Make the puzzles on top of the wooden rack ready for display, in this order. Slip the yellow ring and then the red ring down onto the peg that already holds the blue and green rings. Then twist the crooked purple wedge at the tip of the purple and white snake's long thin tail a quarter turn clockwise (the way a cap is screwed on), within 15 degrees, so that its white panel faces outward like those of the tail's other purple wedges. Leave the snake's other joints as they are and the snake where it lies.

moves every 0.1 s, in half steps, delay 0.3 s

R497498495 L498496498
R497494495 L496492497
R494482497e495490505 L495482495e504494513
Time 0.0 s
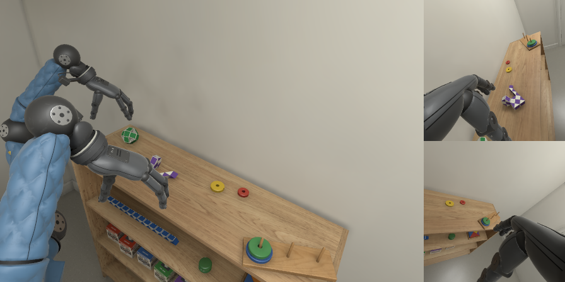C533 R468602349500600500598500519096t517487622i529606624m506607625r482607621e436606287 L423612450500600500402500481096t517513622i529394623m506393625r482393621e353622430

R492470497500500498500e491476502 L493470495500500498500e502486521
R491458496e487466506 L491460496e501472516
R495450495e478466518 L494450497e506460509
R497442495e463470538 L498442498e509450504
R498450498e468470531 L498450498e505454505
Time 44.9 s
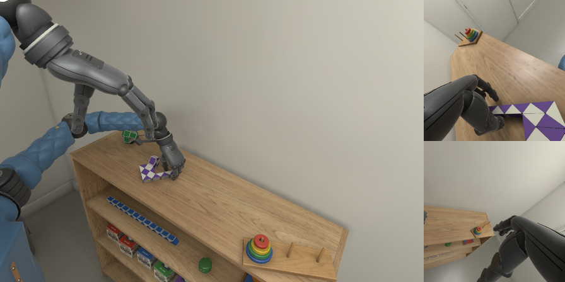C533 R463559348503600501598497519096t517487622i529606623m506607625r482607621e416570297 L474673450491597523423479560019t516479623i526430625m506456572r487460565e386628456

L490416486
L487406481
L486406479
L485420481
L489440484
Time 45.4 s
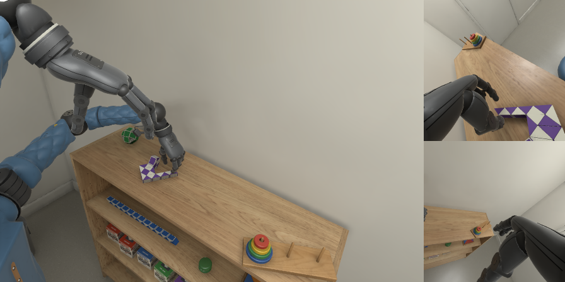C533 R463559348503600501598497519096t517487622i529606623m506607625r482607621e416570297 L473660449491597523423479560019t516478623i526429625m506456574r487459567e386624455

L494462489
hold
L496494497
hold
hold
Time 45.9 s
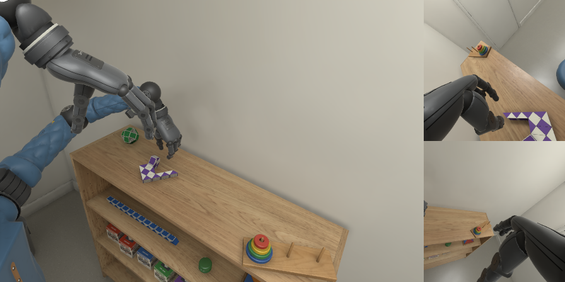C533 R463559348503600501598497519096t517487622i529606623m506607625r482607621e417570297 L470642445491597523423479560019t516478623i526429625m506456574r487459567e388619454

hold
hold
hold
hold
hold
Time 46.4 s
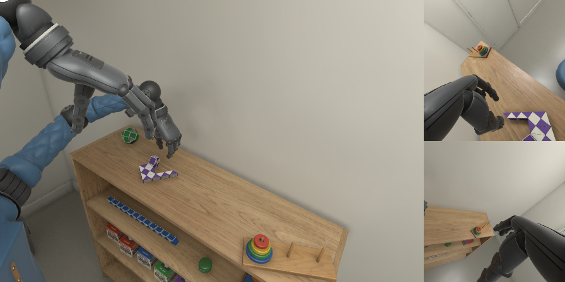C533 R463559348503600501598497519096t517487622i529606623m506607625r482607621e417570297 L470641445491597523423479560019t516478623i526429625m506456574r487459567e388619454

hold
hold
hold
hold
hold
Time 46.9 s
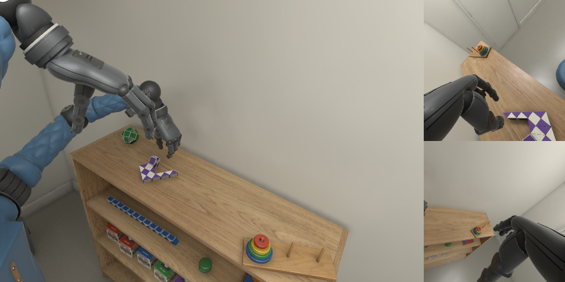C533 R463559348503600501598497519096t517487622i529606623m506607625r482607621e417570297 L470642445491597523423479560019t516478623i526429625m506456574r487459567e388619454

done
